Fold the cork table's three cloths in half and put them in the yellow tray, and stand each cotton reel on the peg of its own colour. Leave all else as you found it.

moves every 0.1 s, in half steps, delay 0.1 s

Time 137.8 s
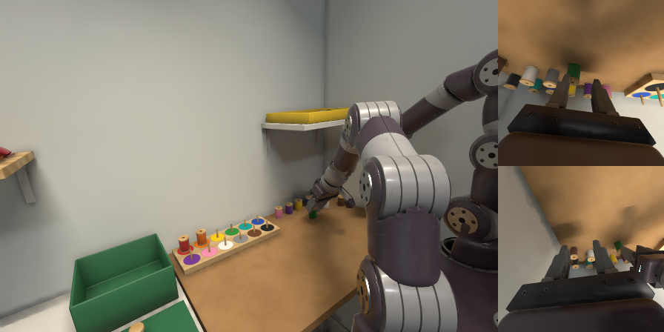C515 R608581443481594529417501444044e636492370 L561597450475583549411499455041e565513363

L504500502
L499500498
hold
hold
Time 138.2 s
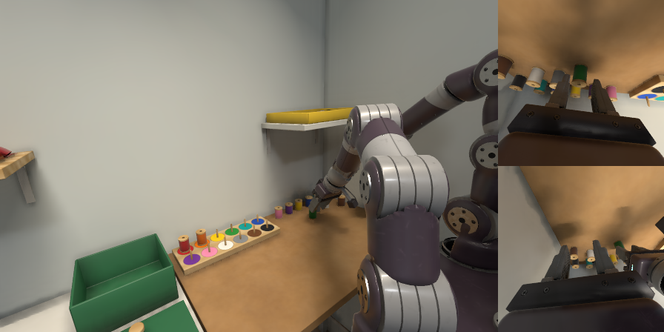C515 R608581443481594528417500444044e635492370 L563598451475583550410500455041e566514364

hold
hold
L497498497
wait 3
L498504501
L497508505
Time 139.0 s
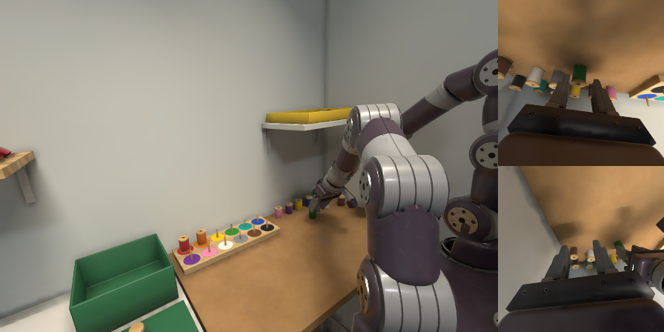C515 R608581443481594528417500444044e635492370 L562598451475583550410500455041e566514364

L495514510
L492516512
L493518514
L493518514
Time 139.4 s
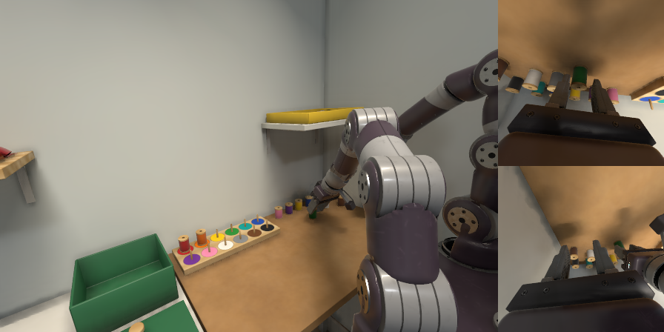C515 R608581443481594528417500444044e635492370 L561601453475583550410500455041e565516367

L493516511
L493514511
L495510507
L497506505
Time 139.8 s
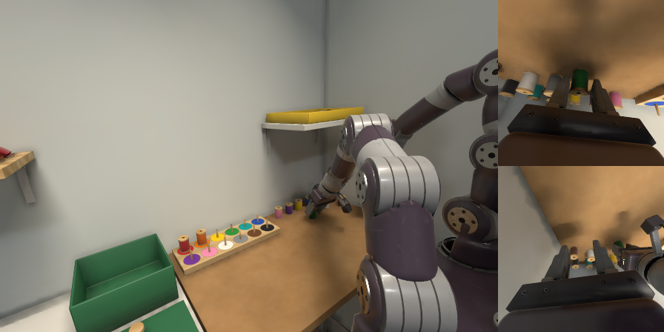C515 R608581443481594528417500444044e635492370 L560605456475583550411500455041e565520370

hold
L500500500
hold
hold
L499498498500500500497
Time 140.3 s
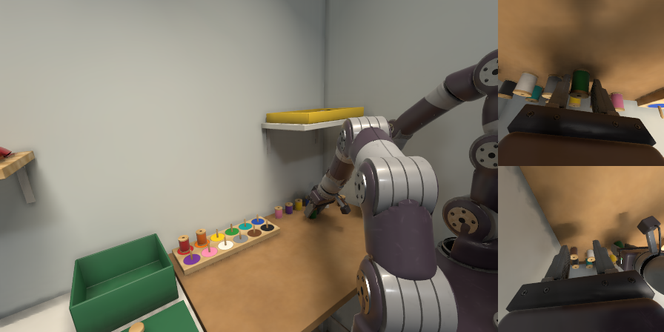C515 R608581443481594528417500444044e635492370 L560606457475583550410500455041e565521371

hold
L500498497500500500497
L500498497500500500497
L500498497500500500497
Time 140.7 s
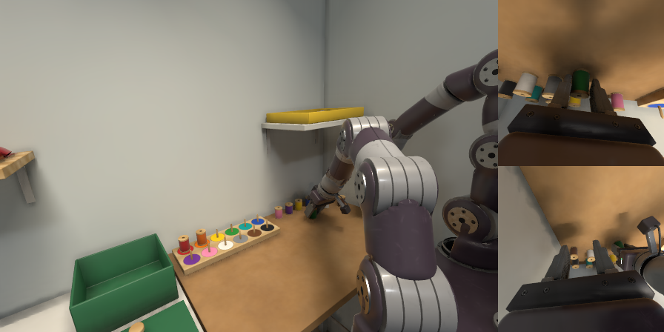C515 R608581443481594528417500444044e635492370 L560606457475583550410500455035e565521371

L499498498500500500497
L499498498500500500497
L499498498500500500497
L500498497500500500497
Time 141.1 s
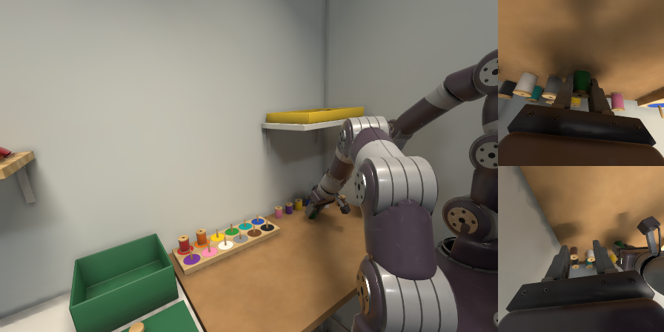C515 R608581443481594528417500444044e635492370 L560606457475583550410500456030e565521371

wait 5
L501482492
L505462485
L510442478
L508432472
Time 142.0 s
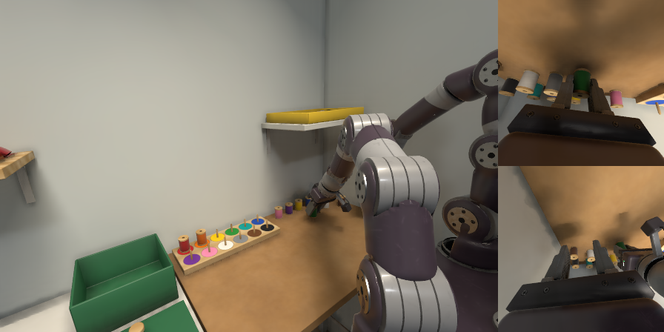C515 R608581443481594528417500444044e635492370 L560603456475583550410500455030e565518369

L494438471
L475454471
L450474475500498500500
L431488477
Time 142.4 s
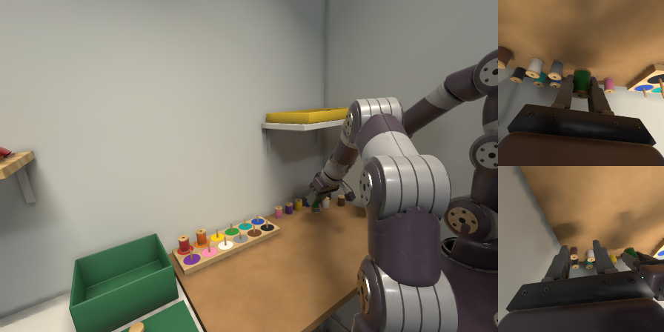C515 R608581443481594528417500444044e635492370 L559591450475583550410500456030e564511361

L422494479500496500500
L421496478
L420496476
L420496476500496500500
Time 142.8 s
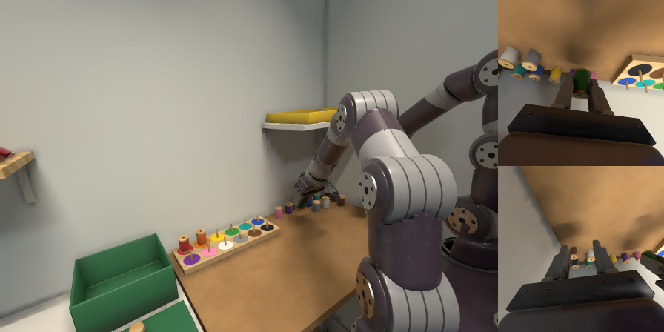C515 R608581443481594528417500444044e635492370 L544589446474583550411500454030e558508357

L421496478
L422496479
L422496477498496501500
L421496478
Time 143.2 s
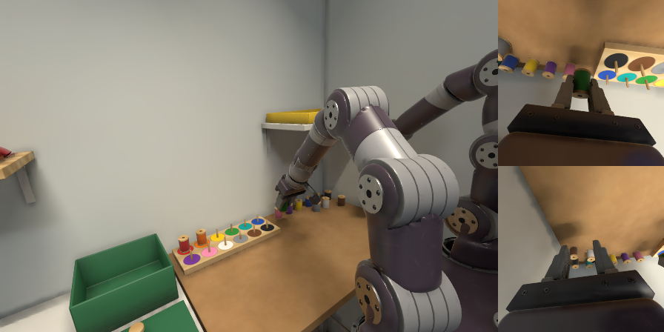C515 R608581443481594528417500444044e635492370 L527589441474583549412500453030e551506354

L421496478
L421498478501496502500
L421498478
L421500478
